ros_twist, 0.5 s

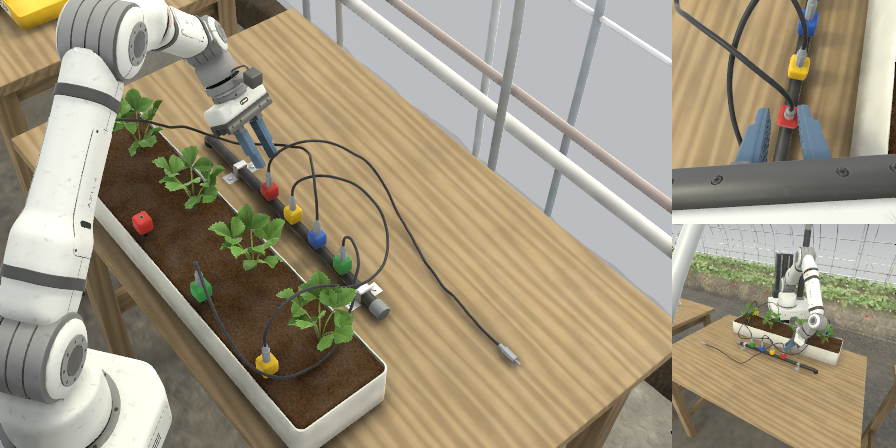R 613 -125 108, -28 -53 -80, -92 37 8, 25. Base. Camera -438 -504 1252, 62 15 -77, 24 -97 1

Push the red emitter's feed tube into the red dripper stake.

twist: {linear: {x: -0.010, y: -0.135, z: 0.148}, angular: {x: 0.23, y: 0.66, z: 0.80}}
gripper: {position: 0.025}
cmd_vel: {linear: {x: 0.000, y: 0.000}, angular: {z: 0.000}}
